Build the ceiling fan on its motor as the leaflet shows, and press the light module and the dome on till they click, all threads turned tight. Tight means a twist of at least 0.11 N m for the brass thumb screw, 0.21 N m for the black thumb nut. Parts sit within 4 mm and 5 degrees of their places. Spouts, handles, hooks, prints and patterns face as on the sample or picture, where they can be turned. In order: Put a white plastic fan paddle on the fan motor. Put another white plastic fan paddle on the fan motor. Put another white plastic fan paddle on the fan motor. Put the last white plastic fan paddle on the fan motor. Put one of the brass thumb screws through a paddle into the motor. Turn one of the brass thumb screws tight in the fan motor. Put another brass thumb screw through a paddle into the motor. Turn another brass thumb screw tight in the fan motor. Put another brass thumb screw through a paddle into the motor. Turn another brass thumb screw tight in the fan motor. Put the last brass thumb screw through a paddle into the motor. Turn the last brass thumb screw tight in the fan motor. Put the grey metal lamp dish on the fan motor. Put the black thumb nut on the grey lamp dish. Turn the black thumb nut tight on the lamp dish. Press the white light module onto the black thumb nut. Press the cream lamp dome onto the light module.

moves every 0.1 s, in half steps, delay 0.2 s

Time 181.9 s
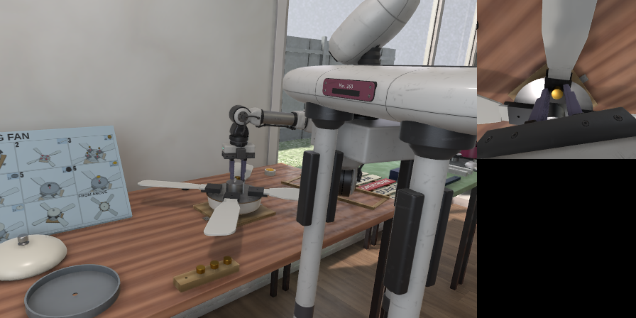C515 R503599556500600501594500534028e591550572

R500500500500386500500
R500502500500394500500
R500500500500432500500
hold
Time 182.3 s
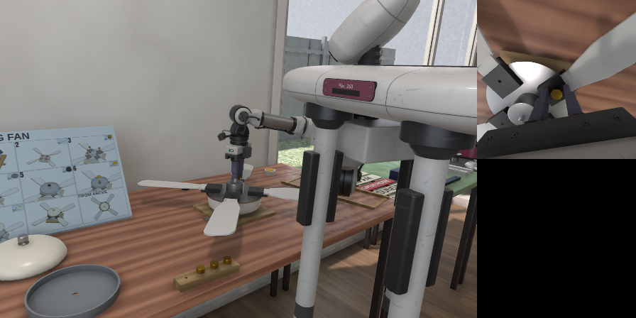C515 R502599556499600501538500593028e589558573

R500500500
hold
R500500500500500500484
R500500500
R500500500500510500500
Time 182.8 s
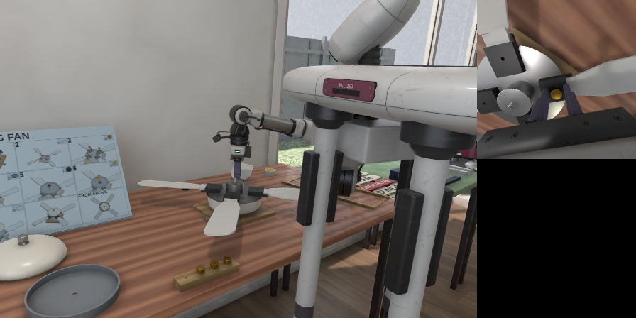C515 R502599556499600500509500600028e589561574

R500500500500552500500
R500500502500596500500
R500500500500496500500
hold
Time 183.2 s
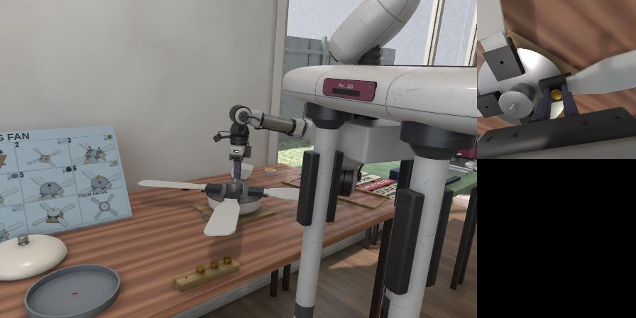C515 R502599556498600500524500597021e589560574

hold
hold
hold
R500500500500534500500e508452490
